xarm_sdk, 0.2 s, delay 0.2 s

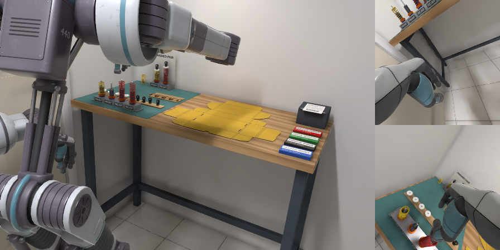R 643 77 995, 2 -1 -100, 100 1 2, 23, tips 24 28 133, 25 88 135, 9 54 93. L 274 169 688, 0 0 -100, -100 0 0, 20, tips 22 -38 153, 30 -78 154, 6 -78 154. Base. Camera -753 -479 1333, 92 16 -36, 19 -98 6
right.set_servo_cartesian([642.9, 77.0, 995.2, 178.9, 0.6, 90.8])
right.set_gripper_position(163)
right.move_thumb(24.1, 28.0, 133.0)
right.move_index(25.2, 88.2, 135.4)
right.move_middle(8.7, 54.3, 92.7)
left.set_servo_cartesian([274.0, 169.3, 688.3, -179.9, 0.2, -89.8])
left.set_gripper_position(141)
left.move_thumb(21.5, -38.0, 153.3)
left.move_index(29.7, -77.7, 154.4)
left.move_middle(6.0, -78.4, 154.3)
base.move(0.0, 0.0, 0.0)

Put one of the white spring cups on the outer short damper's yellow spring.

right.set_servo_cartesian([705.0, 148.9, 993.8, 179.1, 0.6, 90.8])
right.set_gripper_position(162)
right.move_thumb(24.2, 28.6, 133.8)
right.move_index(25.3, 87.8, 135.3)
right.move_middle(8.7, 54.2, 92.3)
left.set_servo_cartesian([273.5, 169.0, 688.4, -179.9, 0.1, -89.8])
left.set_gripper_position(144)
left.move_thumb(21.7, -37.7, 153.4)
left.move_index(29.7, -78.4, 154.5)
left.move_middle(6.0, -78.8, 154.4)
base.move(0.1, 0.0, 0.0)
